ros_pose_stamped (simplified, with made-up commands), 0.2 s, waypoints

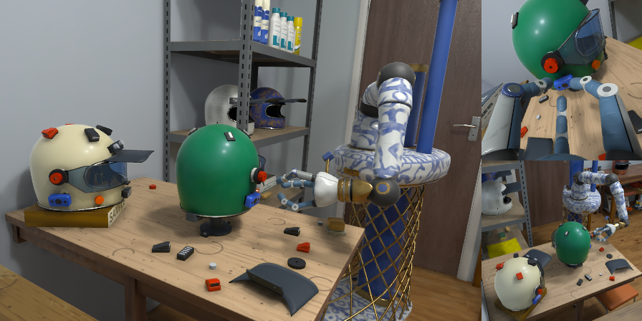R 594 59 171, 41 -90 -13, -52 -11 -85, 31, tips 0 -25 146, 21 12 145, -19 11 145. Base. Camera 1253 650 429, -63 -74 -21, -77 64 5
pose: {position: {x: 0.5936, y: 0.0593, z: 0.1714}, orientation: {x: 0.353, y: -0.665, z: 0.657, w: 0.038}}
gripper: {position: 0.0311}
thumb: {thumb_x: 0.0000, thumb_y: -0.0246, thumb_z: 0.1456}
index: {index_x: 0.0206, index_y: 0.0116, index_z: 0.1451}
middle: {middle_x: -0.0194, middle_y: 0.0112, middle_z: 0.1452}
base: {forward: 0.0000, left: 0.0000, turn_left: 0.000}

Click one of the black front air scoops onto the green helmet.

pose: {position: {x: 0.5785, y: 0.0670, z: 0.1573}, orientation: {x: 0.443, y: -0.634, z: 0.626, w: 0.098}}
gripper: {position: 0.0390}
thumb: {thumb_x: 0.0000, thumb_y: -0.0273, thumb_z: 0.1470}
index: {index_x: 0.0240, index_y: 0.0140, index_z: 0.1467}
middle: {middle_x: -0.0240, middle_y: 0.0135, middle_z: 0.1468}
base: {forward: 0.0000, left: -0.0001, turn_left: 0.000}
